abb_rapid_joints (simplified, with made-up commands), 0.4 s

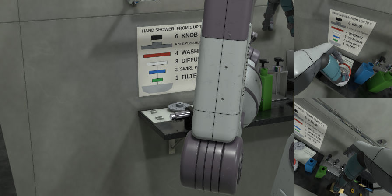R joints 28 56 -18 137 38 -88 46, 528 -278 272, 0 0 -100, 100 0 0, 119, tips 21 -14 152, 30 130 154, 6 130 155. L joints 1 14 -37 128 -26 -63 94, 482 -39 109, 41 -57 -71, -81 -58 0, 27, tips 22 -26 153, 22 -91 155, 9 -56 79. Torso joints 540. Camera -813 755 532, 89 -36 -29, -38 -92 -2
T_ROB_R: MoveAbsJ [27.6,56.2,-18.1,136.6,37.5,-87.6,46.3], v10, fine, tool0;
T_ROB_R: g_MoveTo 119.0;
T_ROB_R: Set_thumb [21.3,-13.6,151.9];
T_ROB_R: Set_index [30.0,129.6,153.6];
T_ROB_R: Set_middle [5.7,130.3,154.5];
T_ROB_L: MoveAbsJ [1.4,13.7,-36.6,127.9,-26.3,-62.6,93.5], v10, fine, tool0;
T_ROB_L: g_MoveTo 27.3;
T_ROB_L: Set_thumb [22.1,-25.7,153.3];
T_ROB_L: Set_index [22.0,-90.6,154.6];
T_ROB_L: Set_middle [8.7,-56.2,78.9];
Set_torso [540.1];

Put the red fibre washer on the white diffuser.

T_ROB_L: MoveAbsJ [1.7,13.5,-36.8,127.1,-26.2,-64.3,92.3], v30, fine, tool0;
T_ROB_L: g_MoveTo 12.3;
T_ROB_L: Set_thumb [22.3,-33.7,152.0];
T_ROB_L: Set_index [23.0,-83.1,153.3];
T_ROB_L: Set_middle [8.8,-56.3,79.0];
